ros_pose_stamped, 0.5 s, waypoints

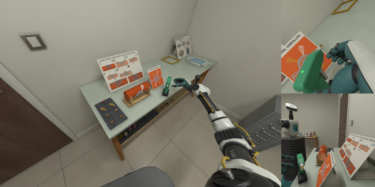R 618 -531 137, 66 66 -37, 71 -71 -1, 74, tips 15 3 124, 21 91 125, 4 92 125, -12 92 122, -27 90 109. Base. Camera 120 -36 594, 68 -27 -68, -34 -94 3
pose: {position: {x: 0.6177, y: -0.5310, z: 0.1368}, orientation: {x: -0.766, y: -0.314, z: -0.517, w: 0.217}}
gripper: {position: 0.0738}
thumb: {thumb_x: 0.0151, thumb_y: 0.0026, thumb_z: 0.1244}
index: {index_x: 0.0209, index_y: 0.0910, index_z: 0.1252}
middle: {middle_x: 0.0040, middle_y: 0.0917, middle_z: 0.1253}
ring: {ring_x: -0.0124, ring_y: 0.0920, ring_z: 0.1217}
little: {little_x: -0.0266, little_y: 0.0896, little_z: 0.1089}
base: {forward: 0.0000, left: 0.0000, turn_left: 0.000}

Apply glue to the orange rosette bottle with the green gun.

pose: {position: {x: 0.6232, y: -0.5281, z: 0.1146}, orientation: {x: -0.767, y: -0.287, z: -0.529, w: 0.221}}
thumb: {thumb_x: 0.0152, thumb_y: 0.0023, thumb_z: 0.1244}
index: {index_x: 0.0209, index_y: 0.0917, index_z: 0.1252}
middle: {middle_x: 0.0039, middle_y: 0.0916, middle_z: 0.1253}
ring: {ring_x: -0.0125, ring_y: 0.0924, ring_z: 0.1218}
little: {little_x: -0.0275, little_y: 0.0939, little_z: 0.1076}
